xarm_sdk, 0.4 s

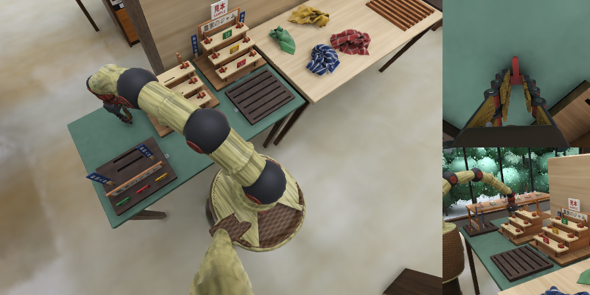R 753 292 0, 0 1 -100, 70 -71 0, 21. Base. Camera 27 164 911, 29 -21 -93, -57 -82 1
arm.set_servo_cartesian([753.2, 292.3, 0.3, -179.9, -0.3, 44.6])
arm.set_gripper_position(136)
base.move(0.0, 0.0, 0.0)

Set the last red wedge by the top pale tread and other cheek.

arm.set_servo_cartesian([753.5, 291.7, 9.9, -179.9, -0.2, 44.1])
arm.set_gripper_position(56)
